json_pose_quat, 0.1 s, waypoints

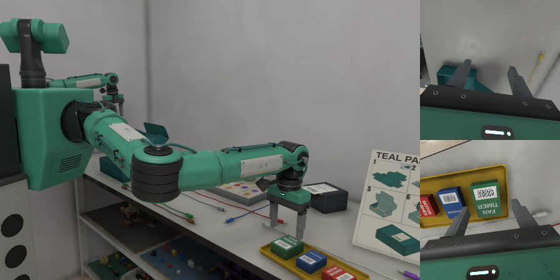R 165 -806 853, 1 0 -100, 47 88 0, 77. L 762 284 1045, 8 -3 -100, 92 -38 9, 68. Base. Camera -639 -919 1254, 90 39 -19, 40 -92 1
{"right": {"position": [0.165, -0.806, 0.853], "rotation": [0.006, 0.245, 0.970, 0.000], "gripper": 0.077}, "left": {"position": [0.762, 0.284, 1.045], "rotation": [0.034, 0.831, 0.555, 0.028], "gripper": 0.068}, "base": [0.000, 0.000, 0.000]}

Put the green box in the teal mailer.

{"right": {"position": [0.167, -0.811, 0.825], "rotation": [0.004, 0.239, 0.971, 0.003]}}
